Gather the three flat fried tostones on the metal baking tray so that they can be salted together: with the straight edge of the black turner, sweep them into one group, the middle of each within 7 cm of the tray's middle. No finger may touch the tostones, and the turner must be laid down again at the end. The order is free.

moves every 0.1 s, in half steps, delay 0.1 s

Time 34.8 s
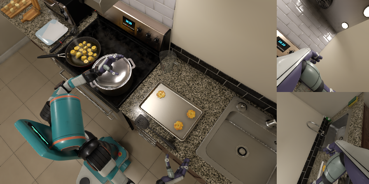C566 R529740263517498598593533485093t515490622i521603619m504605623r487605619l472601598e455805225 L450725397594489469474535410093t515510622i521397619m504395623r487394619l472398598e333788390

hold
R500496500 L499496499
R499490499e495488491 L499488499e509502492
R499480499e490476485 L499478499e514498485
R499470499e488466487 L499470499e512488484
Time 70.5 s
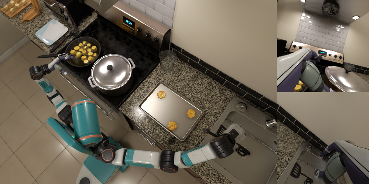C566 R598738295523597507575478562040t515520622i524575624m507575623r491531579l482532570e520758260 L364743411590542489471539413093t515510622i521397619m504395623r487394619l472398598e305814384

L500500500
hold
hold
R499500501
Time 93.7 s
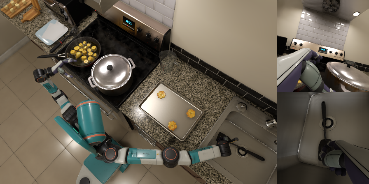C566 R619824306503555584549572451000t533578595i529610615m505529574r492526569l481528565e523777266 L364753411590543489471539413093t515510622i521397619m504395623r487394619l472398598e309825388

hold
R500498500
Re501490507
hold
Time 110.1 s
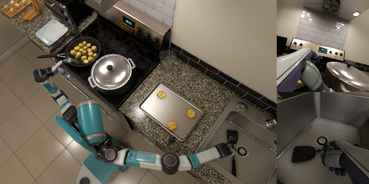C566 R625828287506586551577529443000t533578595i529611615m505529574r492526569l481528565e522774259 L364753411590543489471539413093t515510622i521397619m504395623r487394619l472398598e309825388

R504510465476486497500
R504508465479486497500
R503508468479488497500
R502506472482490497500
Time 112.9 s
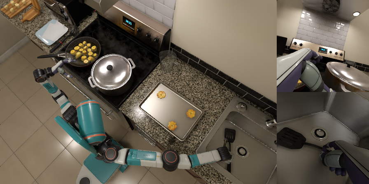C566 R619836278486594530588526460000t533578595i529611616m505529574r492526569l481528565e522779262 L364753411590543489471539413093t515510622i521397619m504395623r487394619l472398598e309825388

hold
hold
R494498502499498501500
R487496506497494503500 L499498499
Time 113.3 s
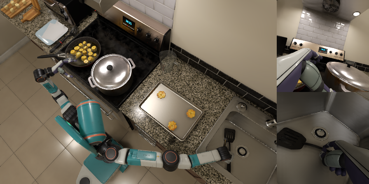C566 R619836279485595529588526461000t533578595i529610615m505529574r492526569l481528565e522778262 L364753411590543489471539413093t515510622i521397619m504395623r487394619l472398598e309825388

R485496508497492503500
R487498506497494503500 L501500501
R487498506496494504500
R488496508496494504500
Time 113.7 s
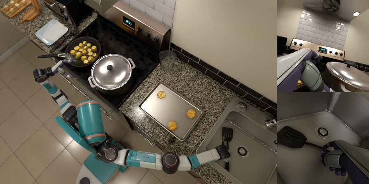C566 R616836281482595526590527465000t533578595i529610615m505529574r492526569l481528565e522777259 L364753411590543489471539413093t515510622i521397619m504395623r487394619l472398598e309824388

R488498511497494503500 L500500500
R488498508498494504500
R491498505 L499498499
R496498504500498500500
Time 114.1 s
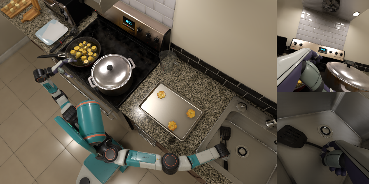C566 R614836282478595523590529468000t533578595i529610615m505529574r492526569l481528565e522776258 L364753411590543489471539413093t515510622i521397619m504395623r487394619l472398598e309824388

hold
hold
R506488500
R510476499
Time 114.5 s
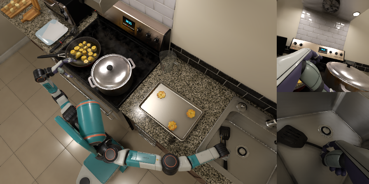C566 R614835282479595523590528468000t533578595i529610616m505529574r492526569l481528565e522775258 L364753411590543489471539413093t515510622i521397619m504395623r487394619l472398598e309824388

R509466498
R506460495497500500500
R509464484490494495500
R513474472485488492500
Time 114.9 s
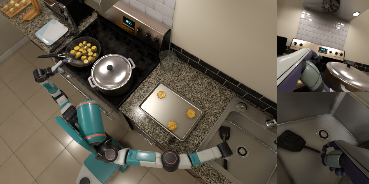C566 R616827281480596520591526469000t533578595i529610616m505529574r492526569l481528565e522773262 L364753411590543489471539413093t515510622i521397619m504395623r487394619l472398598e309824388

R516486461479486489500
R518496457475484484500
R517500456475482484500
R515498457477484486500
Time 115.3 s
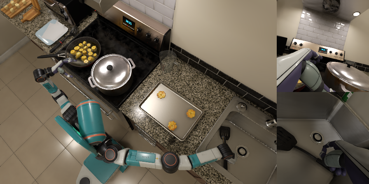C566 R620826271488599501597512477000t533578595i529610616m505529574r492526569l481528565e521772258 L365753411590543489471539413093t515510622i521397619m504395623r487394619l472398598e309824388

R512498462481488488500
R508498476488490492500 L500500500
R505500490 L500500500
R503500500497498500500
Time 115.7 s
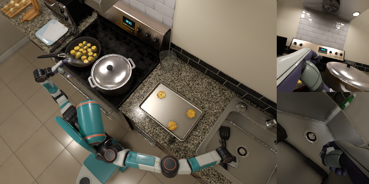C566 R622826265494599490599504483000t533578595i529610616m505529574r492526569l481528565e521773254 L365753411590543489471539413093t515510622i521397619m504395623r487394619l472398598e309824388

R500500503499500499500
hold
hold
R500498497
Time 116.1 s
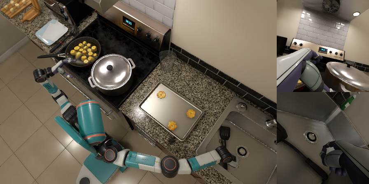C566 R622826265495599489599503483000t533578595i529610616m505529574r492526569l481528565e521773254 L364753411590543489471539413093t515510622i521397619m504395623r487394619l472398598e309824388

hold
Rt500498502m500500501
Rt499484515i499498501m500504514
Rt493457527i497496503m500523537r500501502l501501501
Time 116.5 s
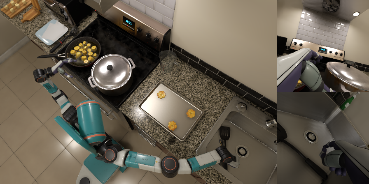C566 R622826265495599489599503483000t533574599i528610616m505529578r492526569l481528565e521773254 L365753411590543489471539413093t515510622i521397619m504395623r487394619l472398598e309824388

Rt488438525i496494503m500551545r500502504l501502503
Rt487434512i496495502m501567531r499504507l501502503
Rt488451501m501546512
Rm501529501l501501502
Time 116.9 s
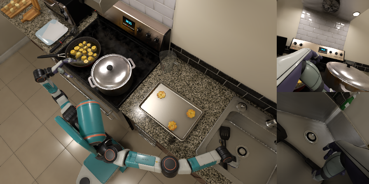C566 R622826265495599489599503483082t519501624i524604619m506593624r491529575l481530567e521773254 L365753411590543489471539413093t515510622i521397619m504395623r487394619l472398598e309824388

Rm500512499r500501502l501501502
Rr500501502l501501502
R499502499t500504500i500497501m500495499l501502502
R499510499t500508500i500494502m500490500
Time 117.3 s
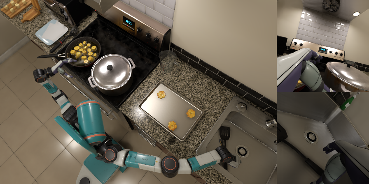C566 R622826265495599489599503483093t515492622i523603619m506603623r491531578l482532570e521773254 L364753411590543489471539413093t515510622i521397619m504395623r487394619l472398598e308824388

R499518499t500511500i500492503m500488500l500501501 L501500501
R499520496t500511500i500492502m500489500 L501500501
R499518496t500511500i500494502m500489500
R500520497t500511500i500493501m500489500
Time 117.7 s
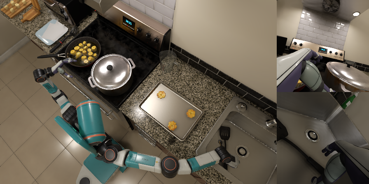C566 R622830265495599489599503483070t515506622i523593622m506588623r491531578l482532570e521774254 L365753411590543489471539413093t515510622i521397619m504395623r487394619l472398598e309824388

R499518499t500508500i500492501m500489500
R499516499t500506500i500490501m500489500
R499514501499500499500t500505500i500490500m500495500
R499512501t500505500i500489500m500496500
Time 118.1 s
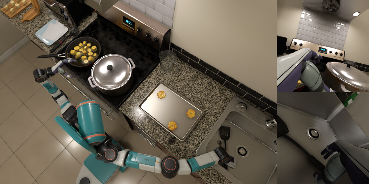C566 R622834264495599489599503483049t515515622i523582623m506575623r491531578l482532570e521776253 L364753411590543489471539413093t515510622i521397619m504395623r487394619l472398598e309825388

R500510500t500506500i500491500
R500510497t500505500i500497500
R500510500t499500500i500498500
R500508500t499500500
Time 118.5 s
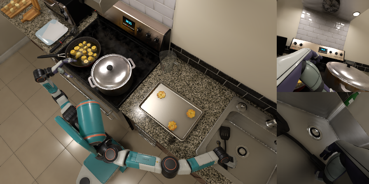C566 R622837264495599489599503483039t515520622i523574623m506574623r491531578l482532570e521777253 L364753411590543489471539413093t515510622i521397619m504395623r487394619l472398598e309825388

R500508500m500499500
R500508500t501507499i500496500m500496500r500500498l501500499
R500506500t500502500i501500500m501500500r500500499l501500501
Rt500501500i500501500m500501500
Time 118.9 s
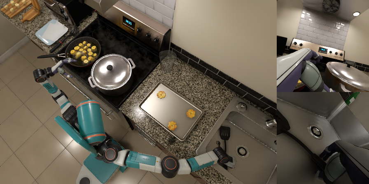C566 R622838264495599489599503483033t515523622i524571623m506571623r491531578l482532570e521778254 L364753411590543489471539413093t515510622i521397619m504395623r487394619l472398598e309825388

hold
hold
R497500500501500499500
R497502500
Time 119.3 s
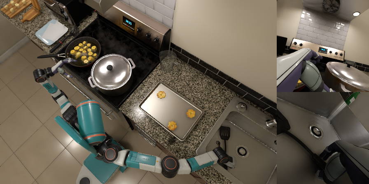C566 R622839265496599489599502483036t515522622i523573623m506573623r491531578l482532570e521778253 L364753411590543489471539413093t515510622i521397619m504395623r487394619l472398598e309825388

R499502499501500499500
R500500497500500497500 L499498499
hold
R500500503
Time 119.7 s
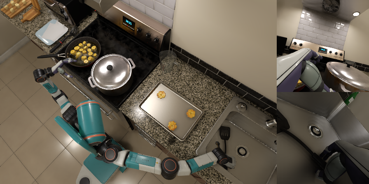C566 R622839264497599489599501483036t515522622i523573623m506573623r491531578l482532570e520778252 L365753411590543489471539413093t515510622i521397619m504395623r487394619l472398598e309824388

hold
R500500503
hold
hold
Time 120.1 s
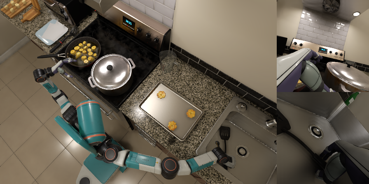C566 R622839265497599489599501483036t515522622i523573623m506573623r491531578l482532570e520778252 L364753411590543489471539413093t515510622i521397619m504395623r487394619l472398598e309824388

R499500496t500503500i500496500m500497500
Rt500505500i500494500m500495500
Rt500505500i500494500m500495500
Rt500504500i500493500m500495500
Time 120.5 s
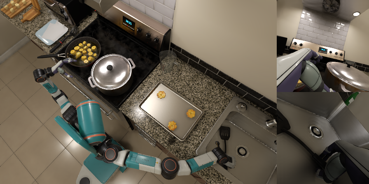C566 R622839264497599490599501483027t515526622i523569623m506569623r491531578l482532571e520778252 L364753411590543489471539413093t515510622i521397619m504395623r487394619l472398598e309824388

Rt500504500i500493500m501500500
Rt500504500i500493499m500501500
Rt500504500i500499500
Rt500505500
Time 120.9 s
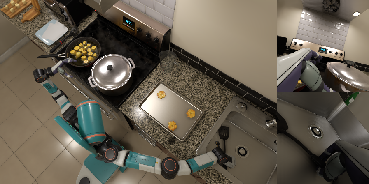C566 R622839264497599490599501483021t515530622i524564623m506569623r491531578l482532571e520778252 L364753411590543489471539413093t515510622i521397619m504395623r487394619l472398598e309824388

Rt500506498i499496499m500496499l500501500
Rt501514494i499489497m500491497r500499496l501500497
Rt503522490i498484496m499487495l501499496
Rt503524489i498484495r500499496l502499496
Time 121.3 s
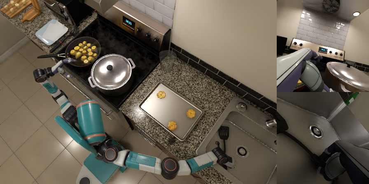C566 R622839264497599489599501483016t515532621i524563623m506565622r491531576l482532568e520778252 L364753411590543489471539413093t515510622i521397619m504395623r487394619l472398598e309824388

Rm500489496r500499496l502499496
Rr500499496l502500496
Ri497484496r500499496l501499496
Rm499490496r500499496l501499496
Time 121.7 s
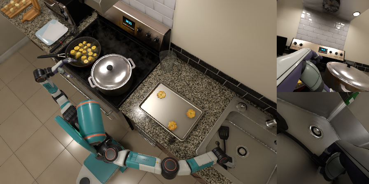C566 R622839264497599489599501483016t515533621i524563623m507564622r492529572l484531562e520778252 L364753411590543489471539413093t515510622i521397619m504395623r487394619l472398598e308824388

R500500500r500499496l500500497 L500500500
Rr500499496l500500498 L501500501
Rr500499496l500500498
R499500499
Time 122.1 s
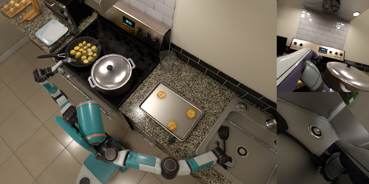C566 R622839264497599489599501483016t515532621i523562623m506564622r492528568l483530558e520778252 L364753411590543489471539413093t515510622i521397619m504395623r487394619l472398598e309825388

Rt504525489r500500496l500501499
hold
hold
hold
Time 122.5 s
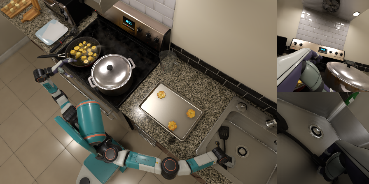C566 R622839264497599490599501483016t515532621i523562623m506564622r492528565l483531557e520778252 L365753411590543489471539413093t515510622i521397619m504395623r487394619l472398598e309825388

hold
hold
hold
hold
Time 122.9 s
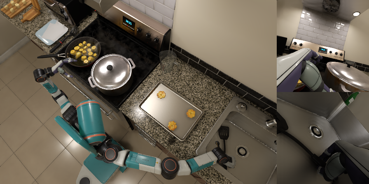C566 R622839264497599490599501483016t515532621i523562623m506564622r492528565l483531557e520778252 L365753411590543489471539413093t515510622i521397619m504395623r487394619l472398598e309825388

R500488500500502500500
R500474500500504500500
R501464501500504500500 L499498499
R501460501501504499500
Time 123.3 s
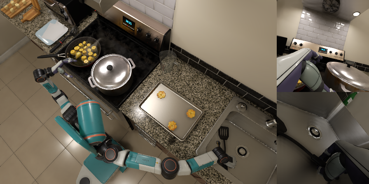C566 R622835264497599489598501481016t515532621i523562623m506564622r492528565l483531557e520776252 L364753411590543489471539413093t515510622i521397619m504395623r487394619l472398598e309824388

R500456503500504494500
R500448503499504493500
R499442501498502489500
R499438501498502486500
